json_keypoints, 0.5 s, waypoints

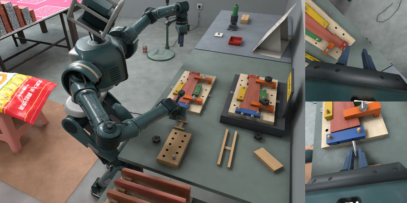R 444 -30 802, 6 71 -70, 100 -9 0, 14. L 351 379 991, 0 0 -100, -41 91 0, 34. Base. Camera 643 -985 1605, -27 75 -60, 95 31 -3
{"right": {"points": [435.8, -114.7, 886.1, 426.8, -28.1, 801.8, 460.3, -31.2, 801.8]}, "left": {"points": [350.5, 378.8, 1110.7, 339.3, 403.7, 990.7, 361.7, 354.2, 990.7]}, "base": [0.0, 0.0, 0.000]}

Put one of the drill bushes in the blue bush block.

{"right": {"points": [436.1, -107.6, 893.7, 433.5, -28.4, 803.0, 453.5, -30.3, 803.0]}, "left": {"points": [350.2, 378.8, 1110.8, 339.1, 403.8, 990.8, 361.5, 354.2, 990.7]}}
